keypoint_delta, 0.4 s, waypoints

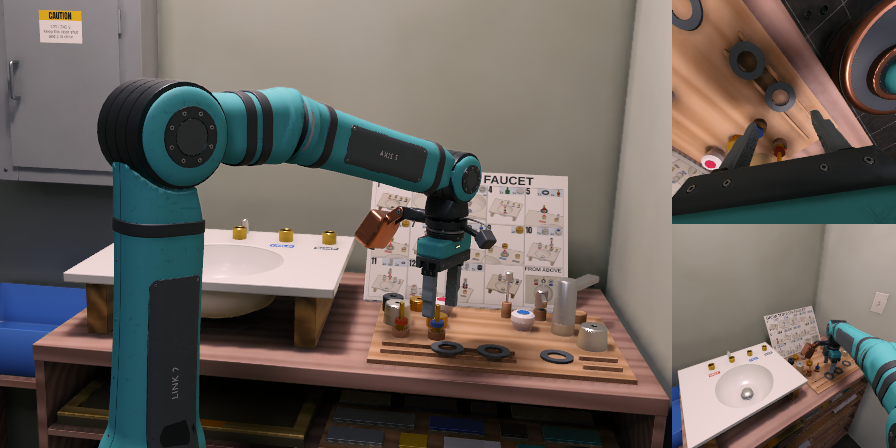R 191 413 1284, -1 100 1, -58 0 -82, 72. Base. Camera 1328, 1 21 98, 100 -3 0

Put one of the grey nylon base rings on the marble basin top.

R514567494503499497500499499
